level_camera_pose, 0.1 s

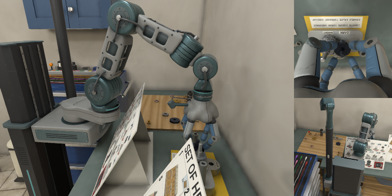R 177 364 531, 0 100 0, 78 0 62, 48, tips 0 -33 157, 33 0 157, 0 34 158, -34 0 157. Base. Camera 1292, 0 36 93, 100 0 0
R544591383500600500578500562048t500500500i500500500m500500500r500500500 B500500500

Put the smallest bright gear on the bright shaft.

R545585388500600500578500562051t500498500i502500500m500501500r499500500
